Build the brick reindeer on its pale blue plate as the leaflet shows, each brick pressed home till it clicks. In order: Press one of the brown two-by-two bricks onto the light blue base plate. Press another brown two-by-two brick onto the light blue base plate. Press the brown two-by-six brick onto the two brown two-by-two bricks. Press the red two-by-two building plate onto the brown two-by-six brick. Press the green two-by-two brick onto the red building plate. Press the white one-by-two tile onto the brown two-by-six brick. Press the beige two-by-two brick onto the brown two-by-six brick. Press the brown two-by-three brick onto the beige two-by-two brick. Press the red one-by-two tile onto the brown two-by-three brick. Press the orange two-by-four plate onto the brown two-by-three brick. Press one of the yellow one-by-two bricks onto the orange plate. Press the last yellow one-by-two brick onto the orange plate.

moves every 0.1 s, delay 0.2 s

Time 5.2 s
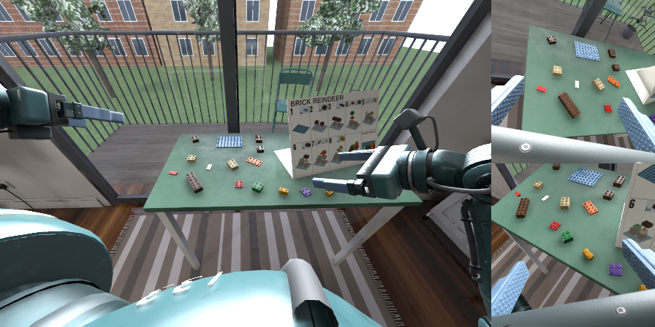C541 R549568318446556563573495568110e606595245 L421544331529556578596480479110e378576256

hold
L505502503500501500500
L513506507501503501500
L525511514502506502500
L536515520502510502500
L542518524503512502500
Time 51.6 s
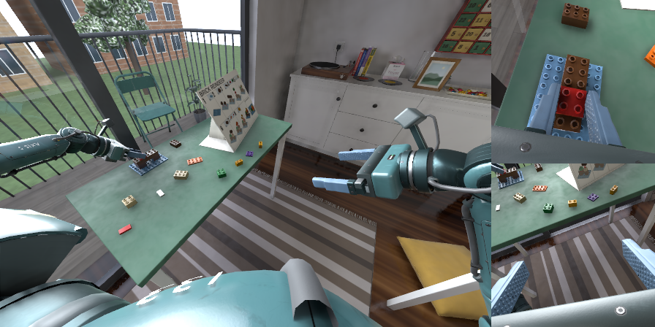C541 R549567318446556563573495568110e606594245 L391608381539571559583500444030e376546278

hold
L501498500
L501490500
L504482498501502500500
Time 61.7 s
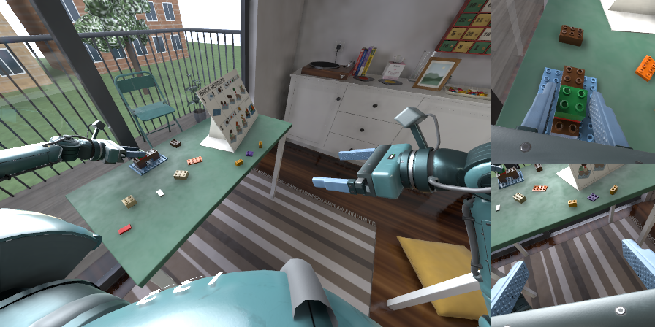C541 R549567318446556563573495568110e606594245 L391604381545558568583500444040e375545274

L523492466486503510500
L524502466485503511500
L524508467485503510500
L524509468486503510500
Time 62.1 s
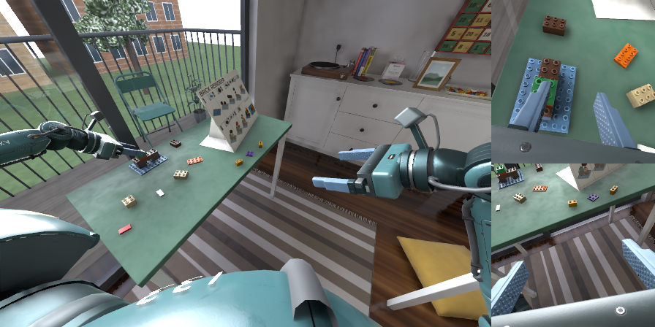C541 R549567318446556563573495568110e606594245 L397597371541571558581501442051e372539267

L524509468486503511500
L524509468485503511500
L524511468485503511500
L524514468486504511500
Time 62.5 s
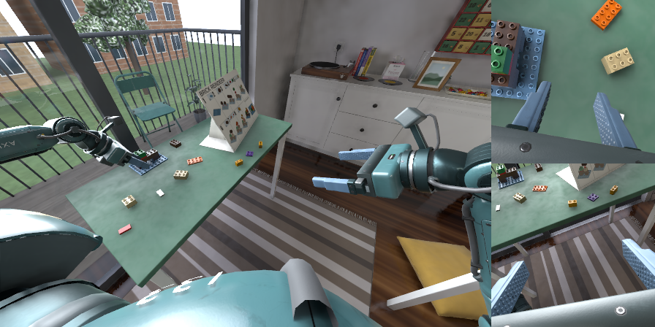C541 R549567318446556563573495568110e606594245 L408600357530587539579501438051e372536265

L521522471487503511500
L518529476488503510500
L512528487491502507500
L505521495495501504500
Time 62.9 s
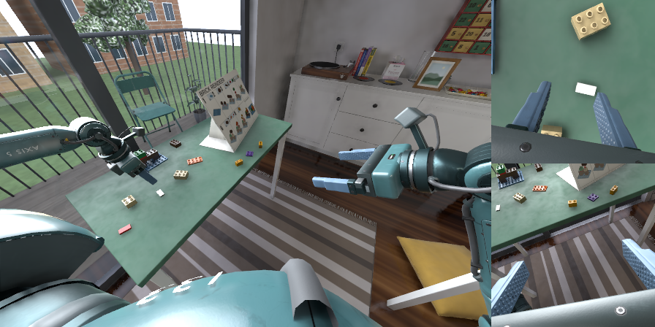C541 R549567318446556563573495568110e606594245 L418607344516597519576500435051e373539269

L501512499498501502500
L500505500
hold
hold
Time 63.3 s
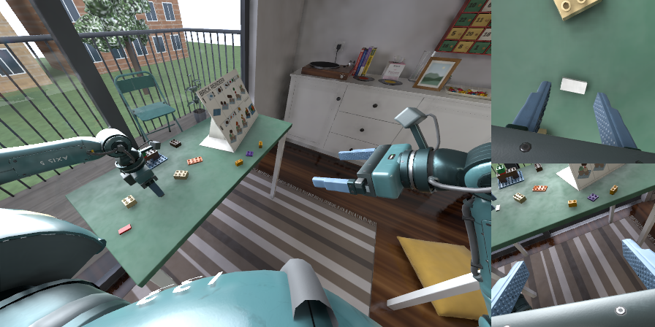C541 R549567318446556563573495568110e606594245 L421616340509599511574500433051e374544274

hold
L500504501500499500500
L500509501
L501510501
L501508500500500500492
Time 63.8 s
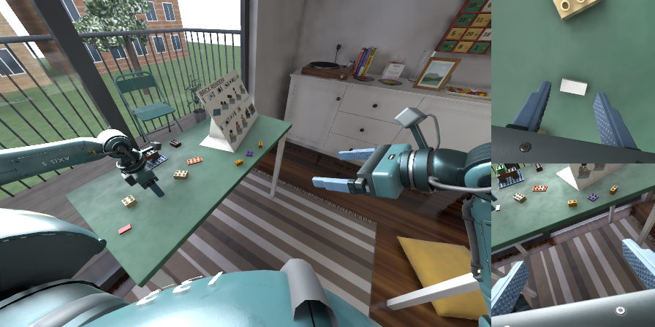C541 R549567318446556563573495568110e606594245 L421617341509599511575500433051e375545275

L500505500
L500503500
hold
hold
